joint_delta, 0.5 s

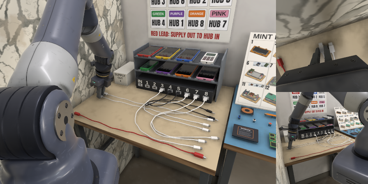R joints -2 64 69 24 41 -80, 629 78 14, 13 27 -95, 90 -43 0, 16. Torso joints 520. Base. Camera -161 -204 471, 87 10 -49, 7 -100 -7

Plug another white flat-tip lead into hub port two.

R506485494490512550484 B500500500
